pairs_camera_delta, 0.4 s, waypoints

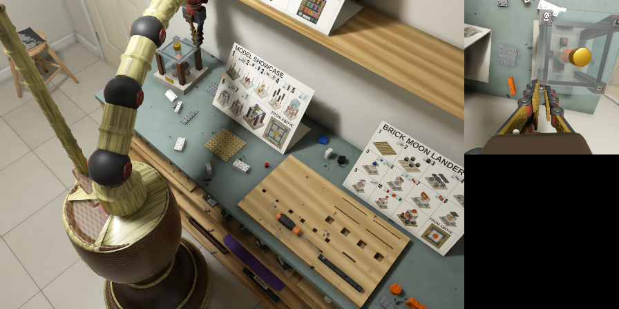R -159 -513 1741, 1 58 81, -87 -39 29, 8. Base. Camera 1298, -1 -59 -81

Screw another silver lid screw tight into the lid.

position x=+0 y=+3 z=+3 rotation rx=+0.1 ry=+0.0 rz=+0.0 grip=-8 | base forward=+0 left=+0 turn_left=+0.0
